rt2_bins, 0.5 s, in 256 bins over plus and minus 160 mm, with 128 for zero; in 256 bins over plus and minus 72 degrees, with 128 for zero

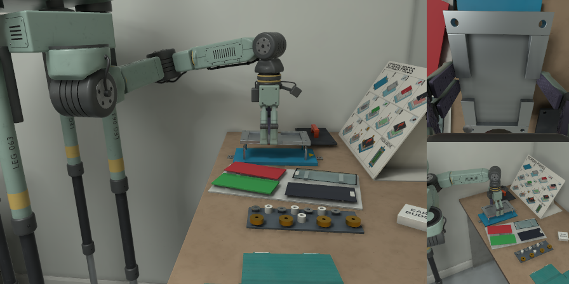R 477 392 66, 0 0 -100, -52 85 0, 105. Base. Camera 953 -424 339, -61 74 -29, 78 63 -4

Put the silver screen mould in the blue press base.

0 128 128 122 128 128 128 51 128 128 128
